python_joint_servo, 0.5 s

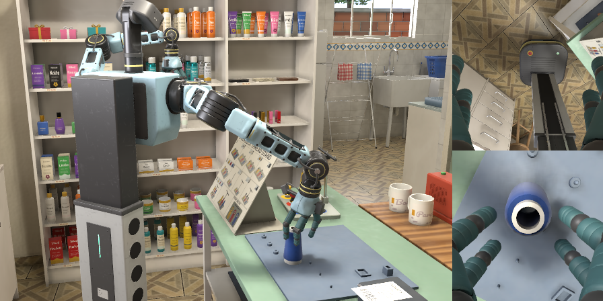R joints 86 140 -118 83 106 -69 -50, -1 -632 101, 5 20 -98, 97 -23 0, 55, tips 19 -36 131, 19 36 131, -19 36 131, -19 -36 131. L joints 128 34 -107 89 -59 97 -38, 472 146 438, 0 0 -100, 0 -100 0, 112, tips 19 66 131, 19 -66 131, -19 -66 131, -19 66 131. Torso joints 757. Base. Camera -1235 -1100 672, 84 48 -24, 50 -87 -1
right.servo_j([1.505, 2.438, -2.060, 1.446, 1.855, -1.206, -0.876])
right.gripper.move(0.055)
right.move_thumb(0.019, -0.036, 0.131)
right.move_index(0.019, 0.036, 0.131)
right.move_middle(-0.019, 0.036, 0.131)
right.move_ring(-0.019, -0.036, 0.131)
left.servo_j([2.240, 0.596, -1.867, 1.546, -1.031, 1.688, -0.672])
left.gripper.move(0.112)
left.move_thumb(0.019, 0.066, 0.131)
left.move_index(0.019, -0.066, 0.131)
left.move_middle(-0.019, -0.066, 0.131)
left.move_ring(-0.019, 0.066, 0.131)
torso.move(0.757)
base.move(0.000, 0.000, 0.000)

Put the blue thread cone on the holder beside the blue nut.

right.servo_j([1.518, 2.433, -2.079, 1.438, 1.850, -1.192, -0.878])
right.gripper.move(0.040)
right.move_thumb(0.019, -0.024, 0.131)
right.move_index(0.019, 0.024, 0.131)
right.move_middle(-0.019, 0.024, 0.131)
right.move_ring(-0.019, -0.024, 0.131)
